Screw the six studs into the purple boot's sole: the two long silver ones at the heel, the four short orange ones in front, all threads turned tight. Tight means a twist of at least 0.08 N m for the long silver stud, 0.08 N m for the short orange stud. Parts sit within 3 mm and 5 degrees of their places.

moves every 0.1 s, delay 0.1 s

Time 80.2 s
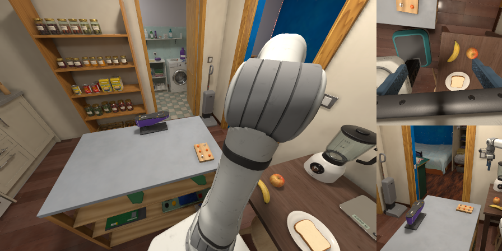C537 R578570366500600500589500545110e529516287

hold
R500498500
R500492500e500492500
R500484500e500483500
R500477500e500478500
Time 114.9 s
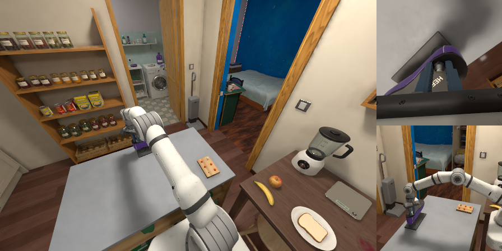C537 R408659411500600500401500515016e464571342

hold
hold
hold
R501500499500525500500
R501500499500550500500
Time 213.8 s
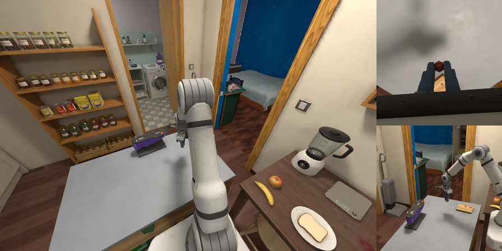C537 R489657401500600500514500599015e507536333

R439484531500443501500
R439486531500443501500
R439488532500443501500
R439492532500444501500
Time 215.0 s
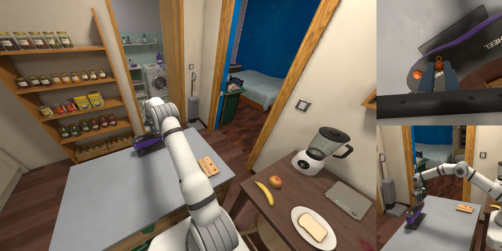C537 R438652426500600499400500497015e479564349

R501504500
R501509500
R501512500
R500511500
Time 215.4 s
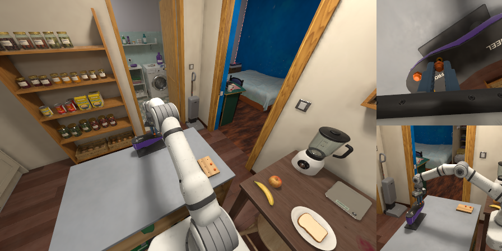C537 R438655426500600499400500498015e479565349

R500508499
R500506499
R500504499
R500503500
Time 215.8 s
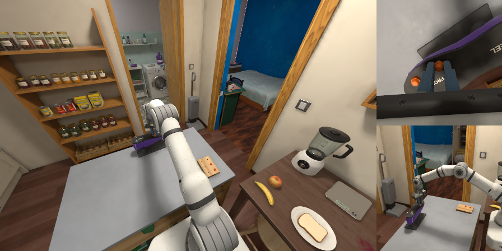C537 R438658426500600499400500498015e479566350

hold
hold
R501501500500525500500
R501501500500550500500
R500501500500561499500
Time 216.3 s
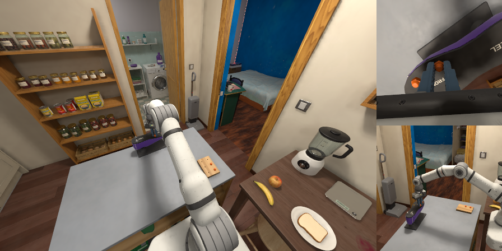C537 R438658426500600499401500511015e479566350

R500501500500561499500
R500501500500561499500
R500501500500562499500
R500501500500562499500
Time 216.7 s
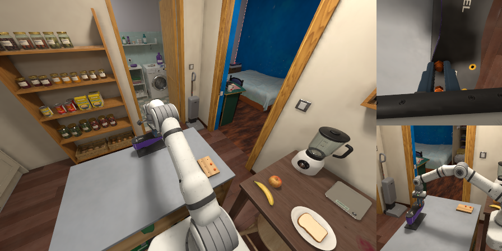C537 R438658426500600500446500584015e479566350

R500501501500562500500
R500501501500561500500
R500501501500561499500
R500501501500562499500
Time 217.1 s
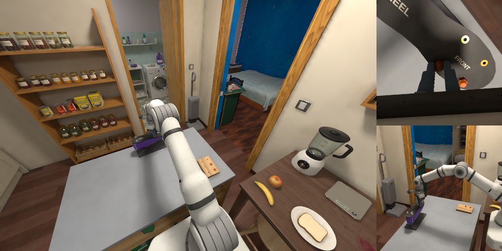C537 R438658426499600500532500595015e479566350

R500501501500562500500
R500501501501561500500
R500501501500561499500
R500501501500562499500
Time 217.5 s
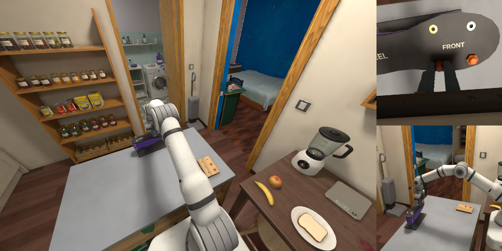C537 R438658426500600500594500534015e479566349

R501501501500562500500
R501501501501562500500
R501501501501562499500
R501501501500561499500
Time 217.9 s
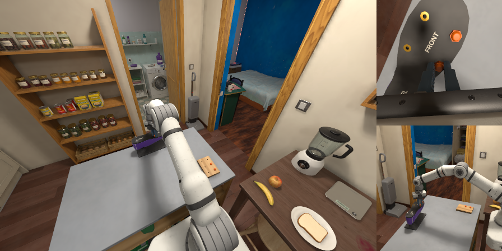C537 R438658426500600500585500447015e479566349

R502500501500561499500
R502500501500562499500
R502500500500562499500
R502500500500561499500
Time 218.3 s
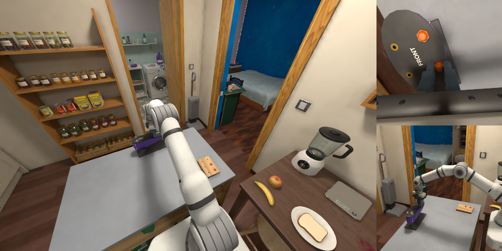C537 R438658426500600500512500401015e479566349

R502500500500558499500
R502500500500541499500
R502500499500522499510
hold
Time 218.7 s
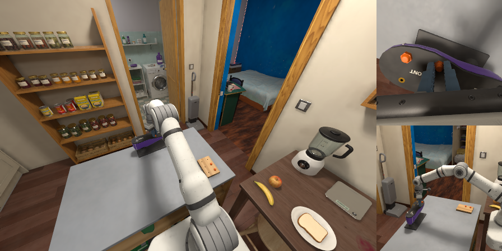C537 R438659426500600500439500421015e479566349

R501500499500502500500
hold
R500500500500496500500
R500500500500476500500
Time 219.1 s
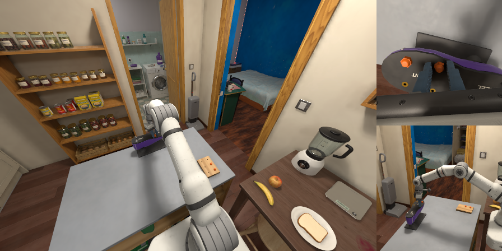C537 R438659426500600500433500426025e479566349

R500500500500454500500
R500499500500443500500
R500499500500441500500
R500500500500440500500
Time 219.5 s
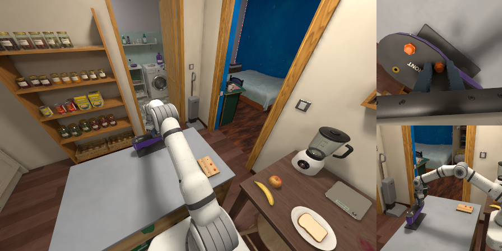C537 R438659426500600500482500402025e479566349

R500500500499440500500
R500500500499440500500
R501500500500441500500
R501500499500441501500
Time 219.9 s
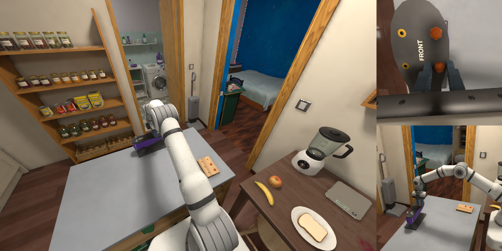C537 R438659426501600500564500423025e479566349

R500499499500440501500
R500500500500440500500
R500500500500441500500
R500500500500441500500
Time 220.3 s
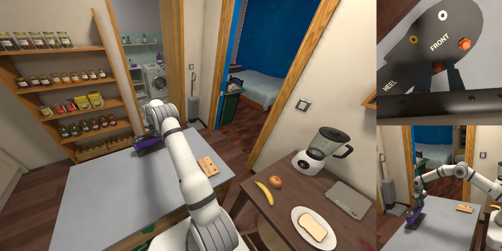C537 R438659426500600501600500500025e479566349

R500499500500440500500
R500499500500440500500
R500500499500441500500
R500500499500441500500
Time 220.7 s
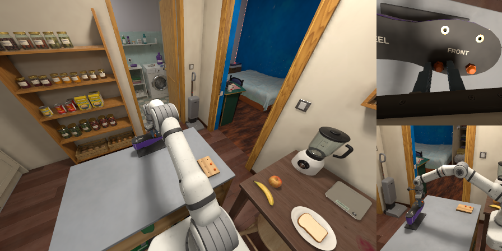C537 R438659426500600501564500577025e479566349

R500500500500440500500
R500500500500440500500
R501500500500441500500
R501499500500441500500
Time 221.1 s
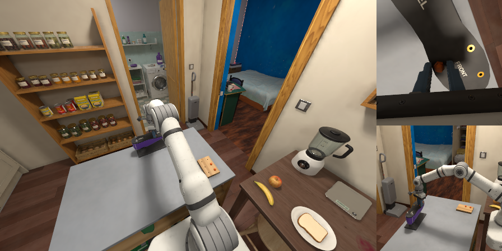C537 R438659426500600500483500598025e479566349

R500499500500440500500
R500500500500440500500
R500500499500445500475
R500499499500465500500
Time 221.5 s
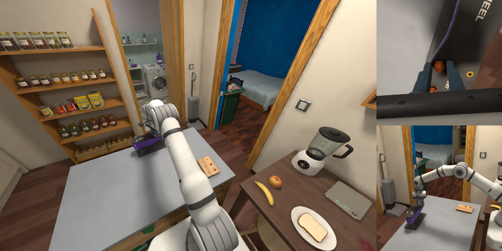C537 R438659426500600500413500550025e479566349

R500499500500486500500
hold
hold
hold
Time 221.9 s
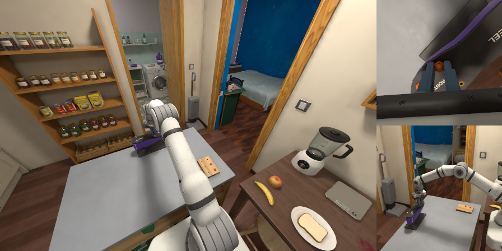C537 R438659426500600500402500520015e479566349

hold
hold
R501500500500525500500
R501500500500550500500
R501500500500561500500
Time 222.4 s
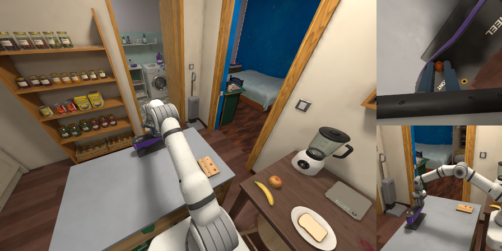C537 R438659426500600500410500543015e479566349

R501500500500561500500
R501500500500561499500
R501500500500562499500
R501500500500562500500
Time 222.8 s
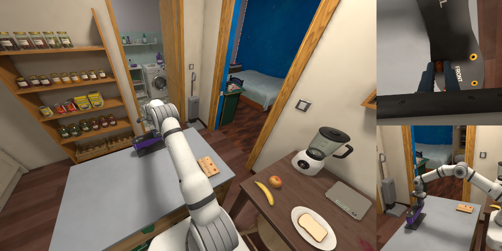C537 R438659426500600500477500597015e479566349

R501500500500561500500
R501500500500561499500
R501500500500561499500
R501500500500561499500
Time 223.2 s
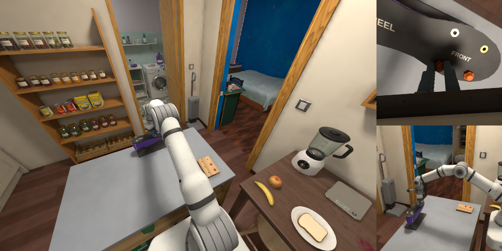C537 R438659426500600500562500578015e479566349

R501500500500561500500
R501500500500562500500
R501500500500562499500
R501500500500561499500
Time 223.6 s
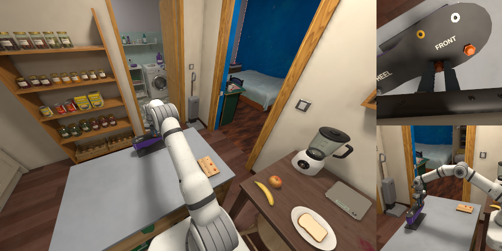C537 R438659426500600500600500500015e479566349

R501500500500561499500
R501500500500561499500
R501500500500561499500
R501500500500561500500
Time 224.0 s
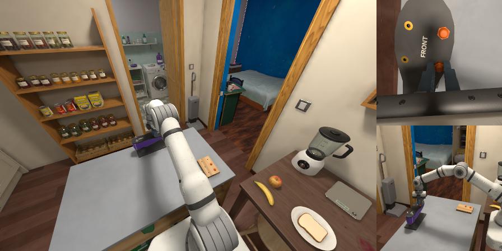C537 R438659426500600500563500422015e479566349

R501500500500562500500
R501500500500562499500
R501500500500560499500
R501500500500556499500
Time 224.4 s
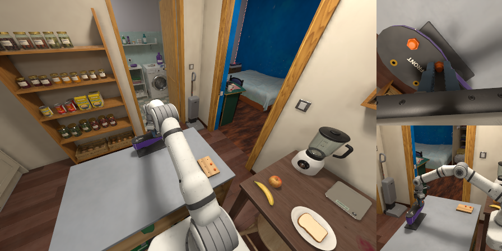C537 R438659426500600500478500403015e479566350

R501500500500549499500
R501500500500534499500
R501500500500518499510
R501500500500507499500
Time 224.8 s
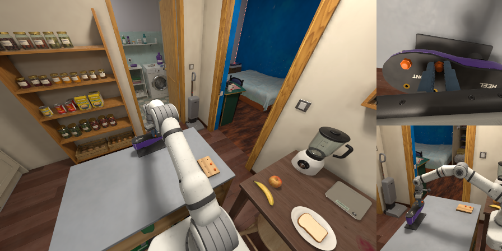C537 R438659426500600499426499433015e479566350

hold
hold
R500500500500500500500
hold
